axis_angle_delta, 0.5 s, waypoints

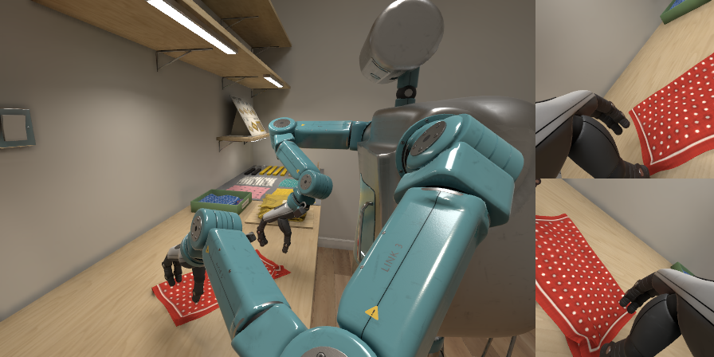R 367 -80 863, 3 0 -100, 93 -37 3, 57, tips 14 11 125, 21 83 126, 4 83 125. L 519 153 863, 12 -10 -99, -87 46 -15, 57, tips 14 -11 124, 21 -83 125, 4 -83 125. Base. Camera 252 619 1220, 19 -96 -22, -98 -19 1

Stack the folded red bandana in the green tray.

right position: 5.2 -1.1 2.4; rotation: 0.15 -0.01 0.99 28.4; gripper: 5.8; thumb: 0.0 -0.1 0.0; index: 0.0 0.1 0.0; middle: 0.0 0.1 0.0
left position: -0.7 -4.2 2.4; rotation: -0.14 0.16 0.98 33.1; gripper: 5.8; thumb: 0.0 0.1 0.0; index: 0.0 -0.1 0.0; middle: 0.0 -0.1 0.0
